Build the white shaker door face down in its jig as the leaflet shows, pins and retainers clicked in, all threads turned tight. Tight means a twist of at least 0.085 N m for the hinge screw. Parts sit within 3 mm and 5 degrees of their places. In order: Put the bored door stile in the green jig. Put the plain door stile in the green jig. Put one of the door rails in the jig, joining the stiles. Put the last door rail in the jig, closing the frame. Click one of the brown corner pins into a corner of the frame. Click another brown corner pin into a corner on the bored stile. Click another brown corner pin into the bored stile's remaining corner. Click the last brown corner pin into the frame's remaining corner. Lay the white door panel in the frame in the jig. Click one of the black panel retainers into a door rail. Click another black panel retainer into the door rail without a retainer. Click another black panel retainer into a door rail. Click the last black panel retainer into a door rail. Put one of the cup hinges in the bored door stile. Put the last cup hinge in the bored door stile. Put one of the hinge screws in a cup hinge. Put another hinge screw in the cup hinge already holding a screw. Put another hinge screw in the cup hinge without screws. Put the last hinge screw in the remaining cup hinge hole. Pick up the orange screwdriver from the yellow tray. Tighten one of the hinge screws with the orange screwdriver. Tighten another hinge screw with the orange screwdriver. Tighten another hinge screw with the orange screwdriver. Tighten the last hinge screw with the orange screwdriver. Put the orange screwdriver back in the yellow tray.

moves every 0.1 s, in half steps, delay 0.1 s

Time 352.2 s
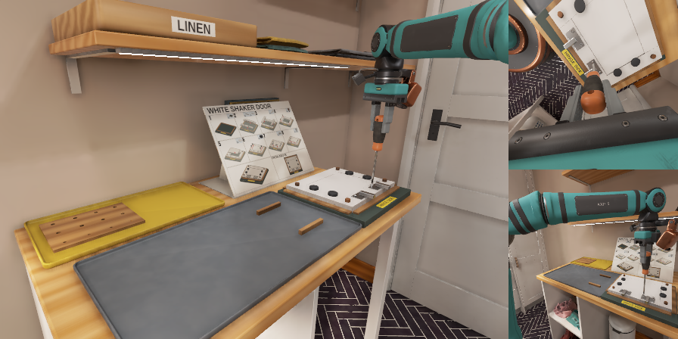C517 R588533458500600500441500581031

R501500498500346500500
R501500499500346500500
R501500497500348500500
R501500497500348500500
R500500498500348500500
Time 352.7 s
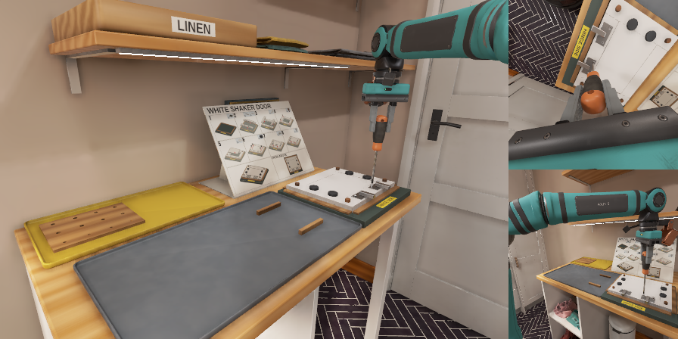C517 R589533458500600500400500491031

R500500498500346502500
R501500498499346502500
R501500498499346502500
R500500500500346500500
R500498500500346500500
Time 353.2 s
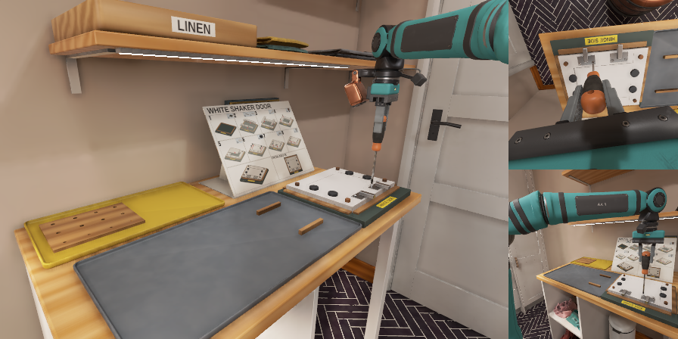C517 R589533458500600500456500410031

R500498500500346500500
R500500498500352500500
R500508498500388500500
R500514498500438500500
R501514498500512500500
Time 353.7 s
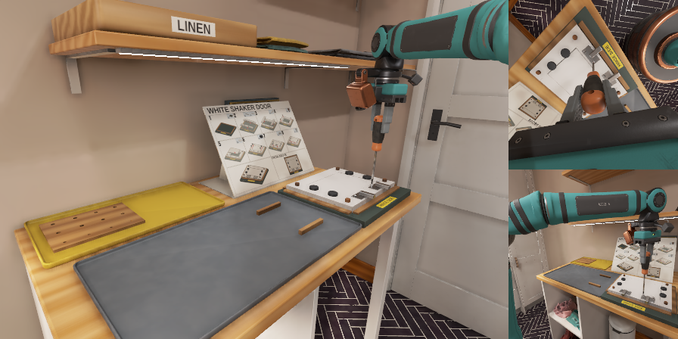C517 R589534459500600500541500409031

R501510498500576500500
R499504497500622500500
R499504497500644500500
R501504496500652500500
R500504496500654500500
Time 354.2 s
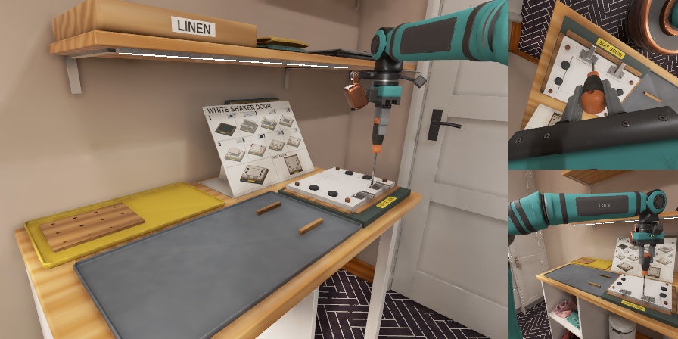C517 R589535459500600500474500404031

R499504496500656500500
R498504496500656500500
R500504497500656500500
R500504497500656500500
R499504497500656500500
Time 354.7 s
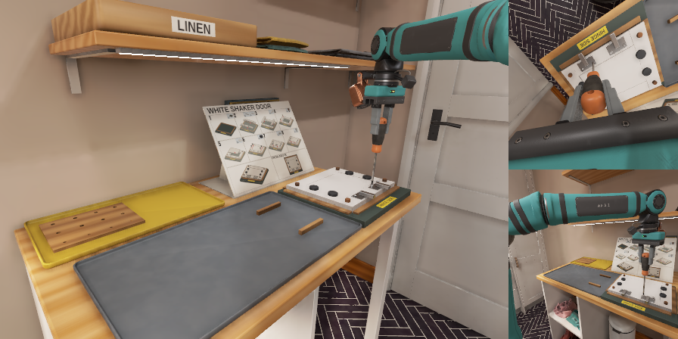C517 R589535458500600500404500473031

R499504498500656500500
R498504498500656500500
R500504498500656500500
R499504498500656500500
R499504498500656500500
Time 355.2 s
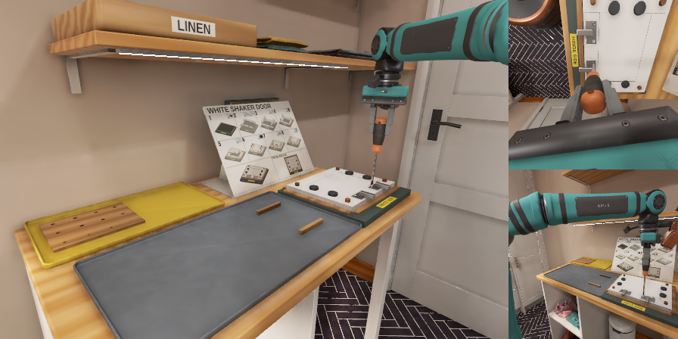C517 R588535458500600500428500569031

R499504499500656500500
R498504499500656500500
R498504499500656500500
R498504498500656500500
R500504498500654500500
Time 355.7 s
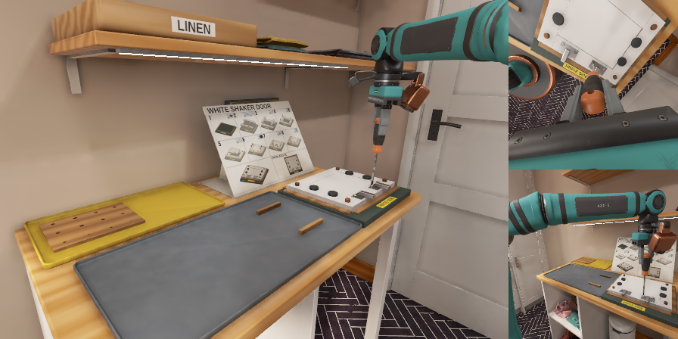C517 R588535458500600500522500598031

R500504498500654500500
R500504500500652500500
R500498500500620500500
R500492500500572500500
R501488498500496500500
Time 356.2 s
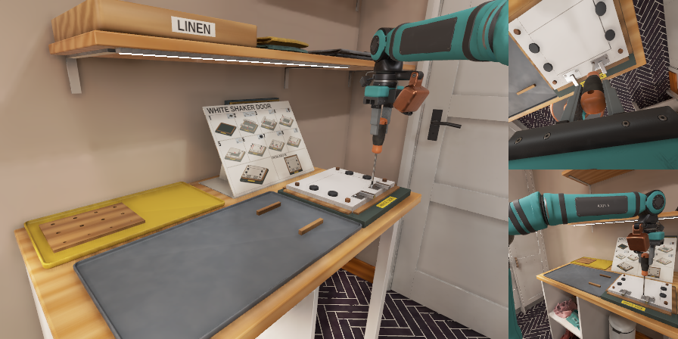C517 R588535459500600500590500545031

R501490498500430500500
R500494496500380500500
R499498497500358500500
R500500497500350500500
R500500497500348500500
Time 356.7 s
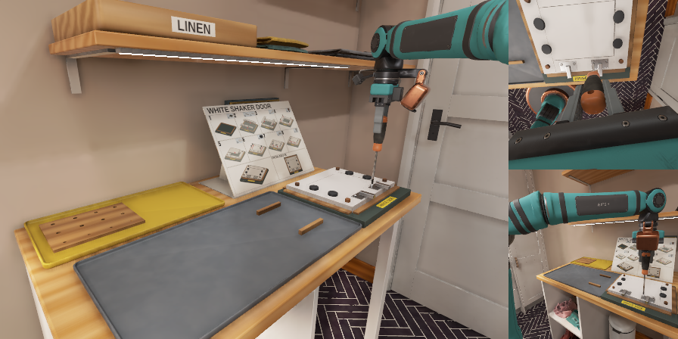C517 R588533459500600500542500591031

R501500497500348500500
R501500496502348500500
R500500496502346500500
R501500496502346500500
R501500498500346500500
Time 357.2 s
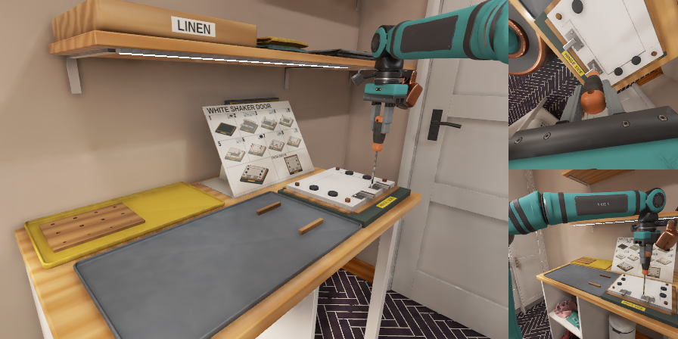C517 R588533458500600500444500583031

R501500498500346500500
R501500499500346500500
R502500499500346500500
R501500497500348500500
R500500498500348500500
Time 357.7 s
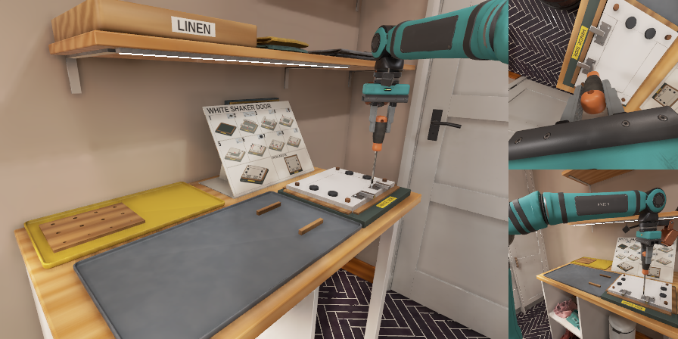C517 R589533458500600500400500495031

R500500498500346500500
R501500498500346500500
R501500498499346502500
R500500500499346502500
R500500500498346501500
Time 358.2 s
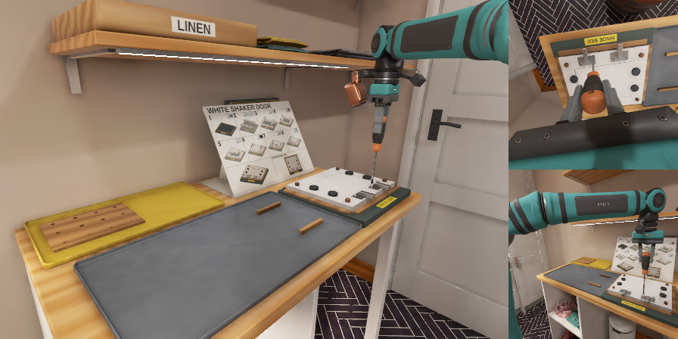C517 R589533458500600500453500412031

R500500500500346500500
R499500498500348500500
R500498498500380500500
R500500498500424500500
hold
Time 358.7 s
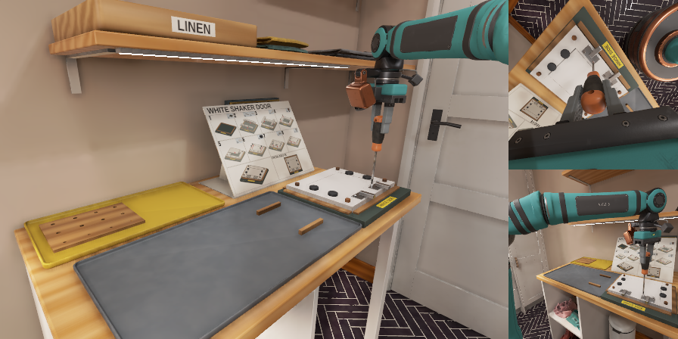C517 R588533459500600500540500408031

hold
hold
hold
R499506497
R499514497500506500500
R499514497500544500500
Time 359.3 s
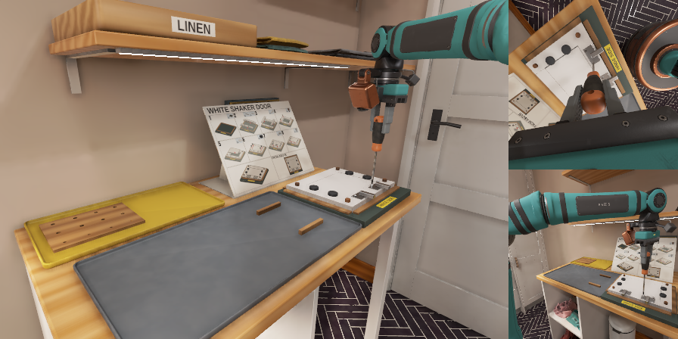C517 R588534459500600500544500410031

R501510498500590500500
R501504498500628500500
R501504498500646500500
R500504496500652500500
R500504496500654500500
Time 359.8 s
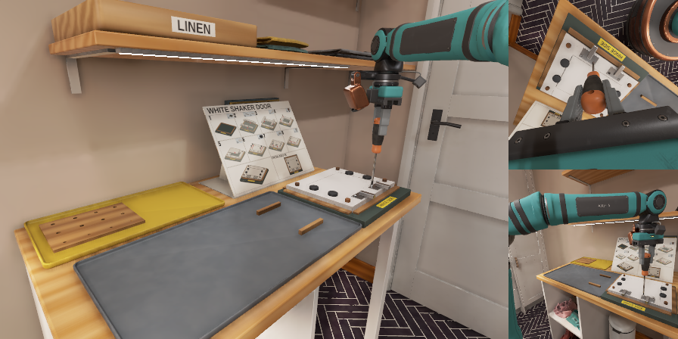C517 R589535459500600500481500402031

R501504496500654500500
R500504496500654500500
R500504497500654500500
R500504497500656500500
R499504497500656500500
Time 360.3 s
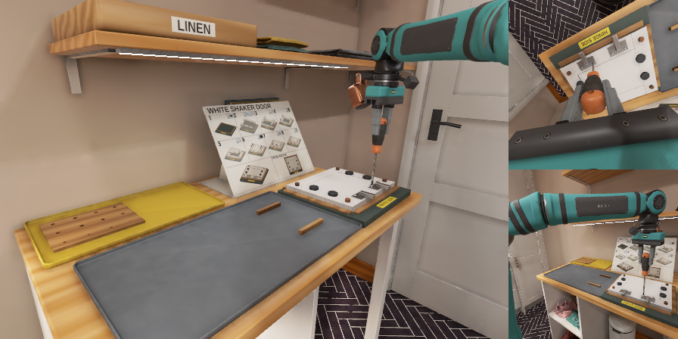C517 R589535458500600500406500465031

R499504498500656500500
R498504498500654500500
R498504498500654500500
R499504498500654500500
R499504498500656500500
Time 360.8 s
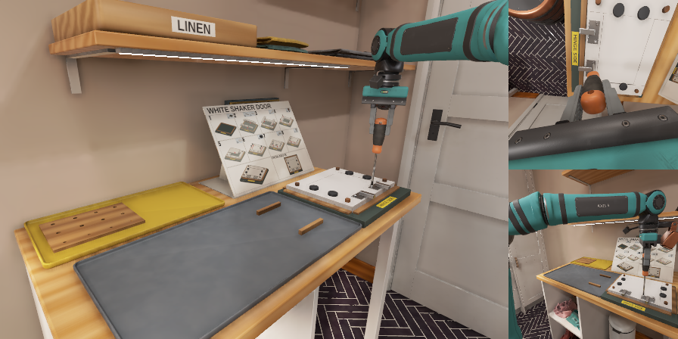C517 R588535458500600500422500562031

R499504499500656500500
R498504499500656500500
R498504499500654500500
R500504500500654500500
R500504500500654500500
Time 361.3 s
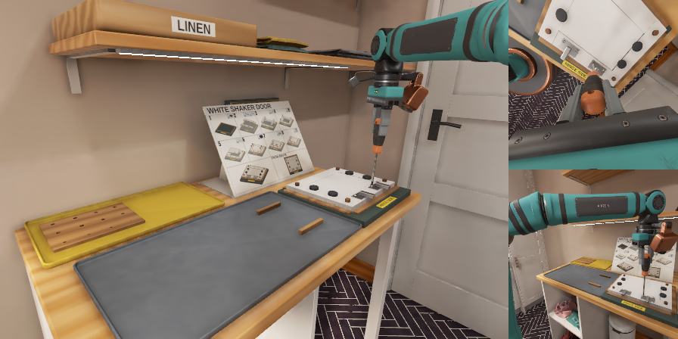C517 R588535458500600500514500599031

R500504500500656500500
R499504498500650500500
R499498498500614500500
R500490497500564500500
R501488498500488500500
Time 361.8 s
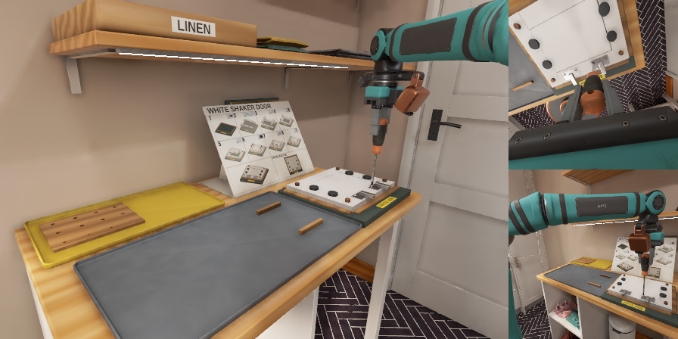C517 R588535459500600500588500547031

R501490498500424500500
R501496498500378500500
R499500497500356500500
R500500497500350500500
R500500497500348500500
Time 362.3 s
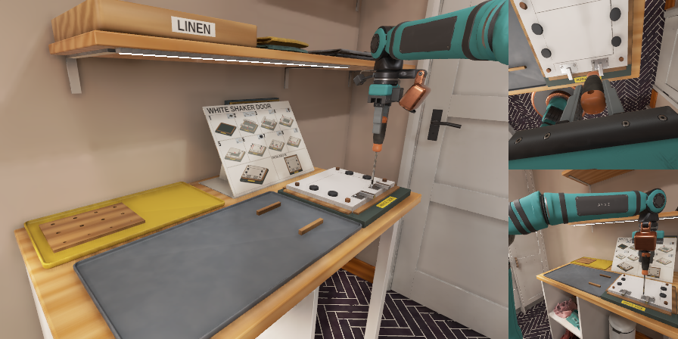C517 R588534459500600500549500587031

R501500497500348500500
R501500496502348500500
R500500496502346500500
R501498496502346500500
R501498498500346500500
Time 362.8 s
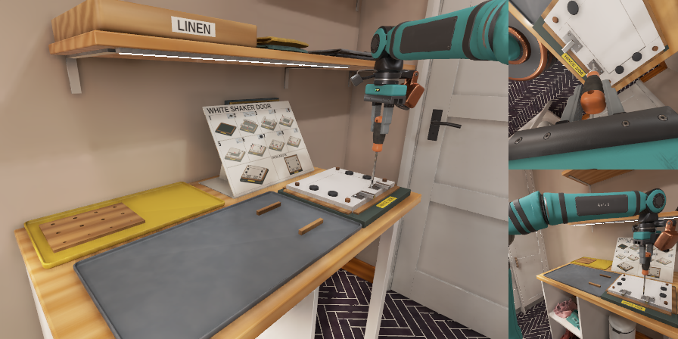C517 R588534458500600500451500587031

R501500498500346500500
R501500499500346500500
R501500497500346500500
R501500497500348500500
R500500498500348500500
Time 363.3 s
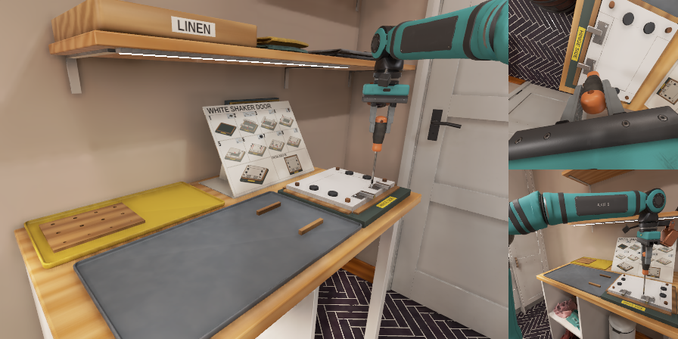C517 R588534458500600500400500503031

R500500498500348500500
R500500500499346502500
R501500498499346502500
R501500498499346502500
R502500499500346500500
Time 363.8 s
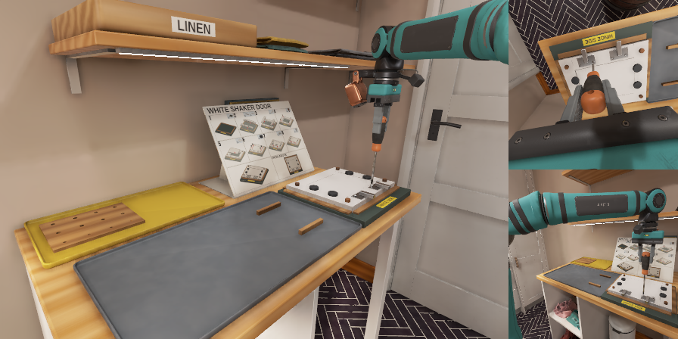C517 R588534459500600500446500416031

R500500500500346500500
R500500500500350500500
R500506498500384500500
R500514498
R499514497500506500500
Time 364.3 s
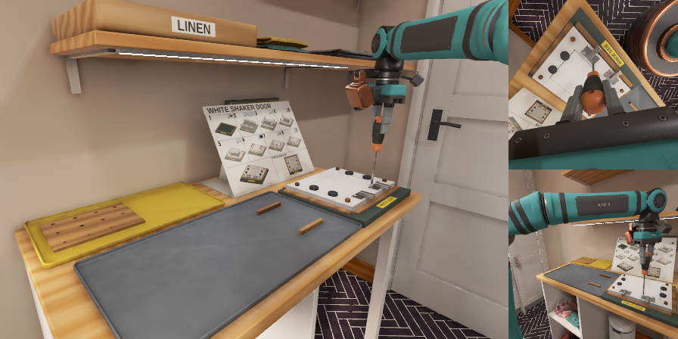C517 R589534459500600500537500407031

R499510497500572500500
R499504497500618500500
R501504498500642500500
R500504498500650500500
R500504496500654500500
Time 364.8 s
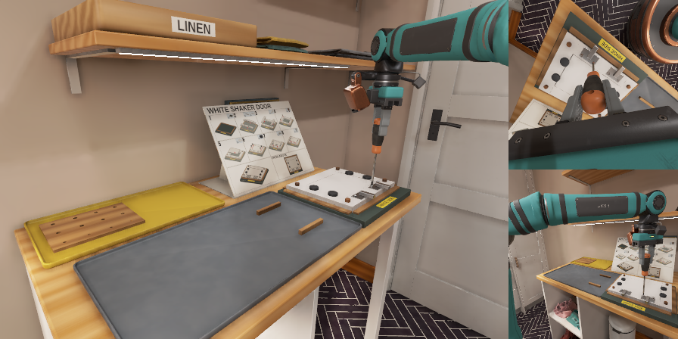C517 R589535459500600500486500401031

R499504496500656500500
R500504496500656500500
R500504497500656500500
R500504497500656500500
R499504497500656500500
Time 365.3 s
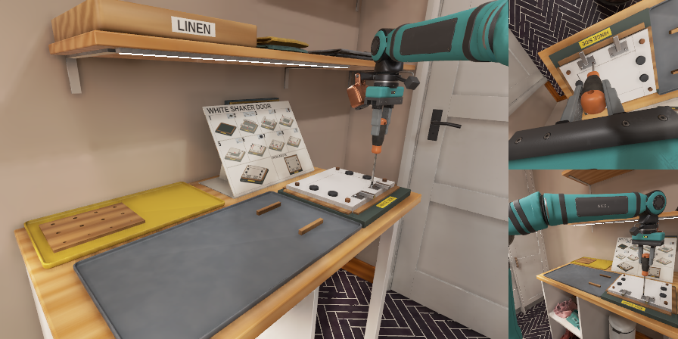C517 R589535458500600500408500461031

R499504498500656500500
R498504498500656500500
R498504498500656500500
R499504498500656500500
R499504498500656500500
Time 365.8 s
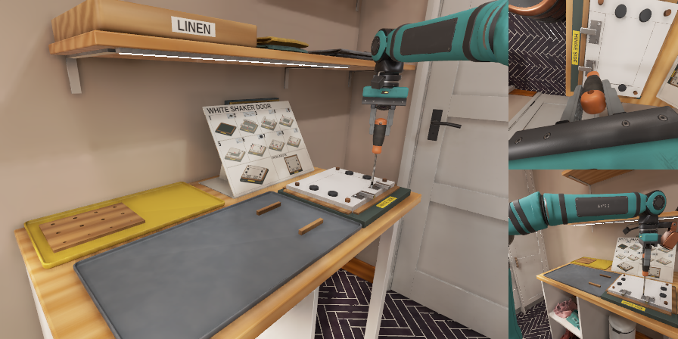C517 R589535458500600500420500559031

R499504499500656500500
R498504499500656500500
R498504499500656500500
R498504498500654500500
R500504498500654500500
